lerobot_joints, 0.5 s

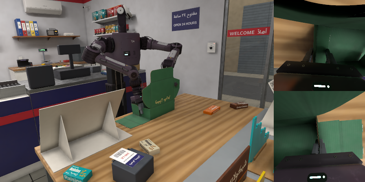R joints 78 47 -111 107 -53 -30 143, 458 -186 41, 29 0 -96, 1 -100 0, 2. L joints 79 28 -106 94 -62 -8 156, 443 57 53, 1 -14 -99, 2 -99 14, 43. Torso joints 772. Base. Camera 1310 -961 493, -73 63 -25, 66 75 -5
{"right_j1.pos": 78.3, "right_j2.pos": 46.6, "right_j3.pos": -111.2, "right_j4.pos": 106.5, "right_j5.pos": -52.9, "right_j6.pos": -30.0, "right_j7.pos": 142.7, "right_grip.pos": 2, "left_j1.pos": 78.6, "left_j2.pos": 27.6, "left_j3.pos": -105.5, "left_j4.pos": 93.6, "left_j5.pos": -62.2, "left_j6.pos": -8.4, "left_j7.pos": 155.6, "left_grip.pos": 39, "t1.pos": 772.2, "forward.pos": 0.0, "left.pos": 0.0, "turn_left.pos": 0.0}

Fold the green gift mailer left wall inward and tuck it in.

{"right_j1.pos": 78.1, "right_j2.pos": 46.3, "right_j3.pos": -111.3, "right_j4.pos": 105.8, "right_j5.pos": -53.1, "right_j6.pos": -29.6, "right_j7.pos": 142.8, "right_grip.pos": 0, "left_j1.pos": 78.2, "left_j2.pos": 25.7, "left_j3.pos": -106.9, "left_j4.pos": 91.9, "left_j5.pos": -63.9, "left_j6.pos": -9.6, "left_j7.pos": 156.3, "left_grip.pos": 27, "t1.pos": 771.4, "forward.pos": 0.0, "left.pos": 0.1, "turn_left.pos": 0.0}
